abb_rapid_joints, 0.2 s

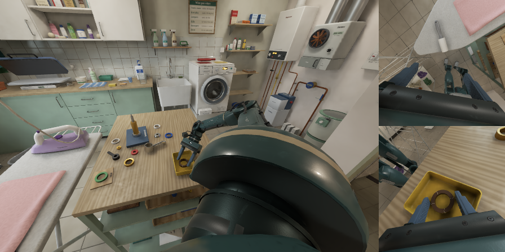R joints 55 80 -93 69 -32 69 -123, 352 -464 23, 8 70 -71, 99 -10 1, 62. L joints -24 137 37 88 132 -94 25, 436 322 427, 0 0 -100, 0 -100 0, 110. Torso joints 477. Base. Head -58 33. Camera 76 -76 565, 44 -71 -55, -85 -53 0
T_ROB_R: MoveAbsJ [54.8,80.4,-93.2,69.2,-32.4,69.1,-123.3], vmax, fine, tool0;
T_ROB_R: g_MoveTo 62.0;
T_ROB_L: MoveAbsJ [-23.9,136.5,37.3,88.3,131.5,-94.5,25.0], vmax, fine, tool0;
T_ROB_L: g_MoveTo 110.0;
Set_torso [477.0];
Set_base [0.0,0.0,0.0];
Set_head [-58.3,33.2];

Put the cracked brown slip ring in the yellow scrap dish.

T_ROB_R: MoveAbsJ [54.8,80.5,-93.2,69.2,-32.4,69.1,-123.3], vmax, fine, tool0;
T_ROB_R: g_MoveTo 64.4;
Set_base [0.2,0.0,0.0];
